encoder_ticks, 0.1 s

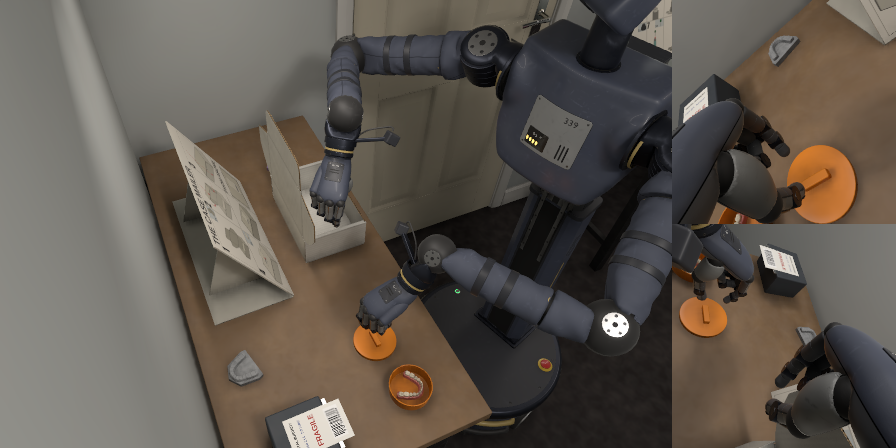R joints 57 63 -55 119 70 -66 16, 501 -221 211, 0 0 -100, 82 57 0, 5, tips 15 32 125, 16 61 126, 7 43 74, -10 40 66, -22 39 60. L joints 61 18 -80 94 31 -72 60, 554 -31 85, 0 0 -100, -96 30 0, 17, tips 15 -25 124, 15 -69 125, 6 -43 74, -10 -40 66, -22 -39 60. Torso joints 788. Base. Camera 1010 352 1068, -43 -49 -75, -76 65 1
2700,2769,1423,3399,2845,1300,2232,5,15,32,125,16,61,126,7,43,74,-10,40,66,-22,39,60,2744,2249,1139,3116,2402,1224,2736,17,15,-25,124,15,-69,125,6,-43,74,-10,-40,66,-22,-39,60,788,0,0,2048

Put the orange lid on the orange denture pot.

2700,2769,1423,3399,2846,1300,2231,5,15,32,124,15,61,125,7,43,74,-10,40,66,-21,38,59,2717,2247,1122,3083,2373,1264,2746,16,15,-24,124,14,-69,125,6,-43,74,-10,-40,67,-21,-39,60,788,0,0,2048
